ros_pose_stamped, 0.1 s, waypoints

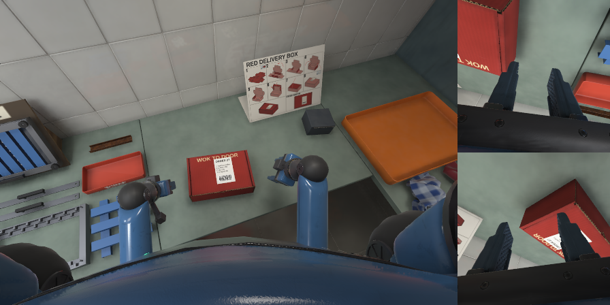R 398 -202 189, 41 18 -89, -83 49 -28, 60. L 377 202 158, 43 -11 -89, -8 98 -17, 40. Base. Head -5 61. Camera 96 -5 888, 49 -4 -87, -8 -100 0
right_pose: {position: {x: 0.3982, y: -0.2019, z: 0.1892}, orientation: {x: -0.504, y: 0.832, z: -0.029, w: 0.229}}
right_gripper: {position: 0.0603}
left_pose: {position: {x: 0.3767, y: 0.2022, z: 0.1582}, orientation: {x: -0.058, y: 0.971, z: -0.072, w: 0.219}}
left_gripper: {position: 0.0400}
base: {forward: 0.0000, left: 0.0000, turn_left: 0.000}
head: {pan: -0.079, tilt: 1.061}

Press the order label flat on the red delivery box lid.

finished: true
